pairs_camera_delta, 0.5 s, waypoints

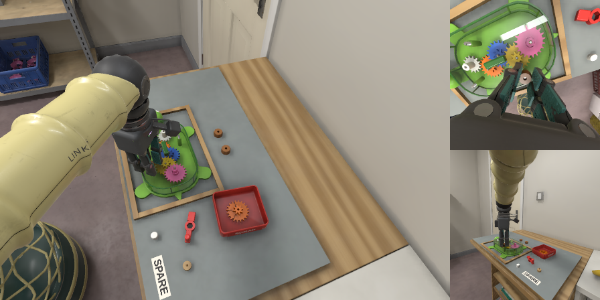R -179 28 600, -6 58 81, -29 77 -57, 21. Camera 594, 6 -58 -81

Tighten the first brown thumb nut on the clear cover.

position x=-1 y=+0 z=+0 rotation rx=-3.5 ry=+35.6 rz=+49.9 grip=-21
